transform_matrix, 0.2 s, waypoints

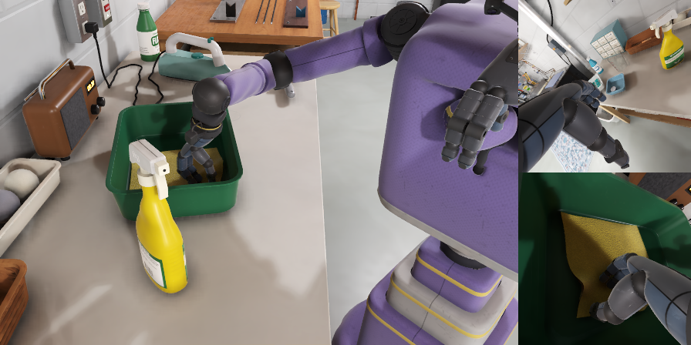R 496 -441 32, -8 38 -92, 18 -90 -39, 37, tips 17 15 105, 26 68 106, 7 68 106. L 448 55 340, 0 0 -100, -100 0 0, 83, tips 17 11 104, 26 -92 107, 7 -92 107. Camera 931 185 591, -57 -58 -58, -72 69 1
right matrix: 0.980 0.184 -0.078 0.496 0.200 -0.904 0.377 -0.441 -0.001 -0.385 -0.923 0.032; gripper: 0.037; thumb: 0.017 0.015 0.105; index: 0.026 0.068 0.106; middle: 0.007 0.068 0.106
left matrix: 0.000 -1.000 -0.002 0.448 -1.000 0.000 0.001 0.055 -0.001 0.002 -1.000 0.340; gripper: 0.083; thumb: 0.017 0.011 0.104; index: 0.026 -0.092 0.107; middle: 0.007 -0.092 0.107

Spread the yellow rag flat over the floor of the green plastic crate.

right matrix: 0.980 0.183 -0.078 0.499 0.199 -0.903 0.380 -0.443 -0.001 -0.388 -0.922 0.099; gripper: 0.036; index: 0.026 0.067 0.106; middle: 0.007 0.067 0.106
left matrix: 0.000 -1.000 -0.002 0.449 -1.000 0.000 0.001 0.054 -0.001 0.002 -1.000 0.340
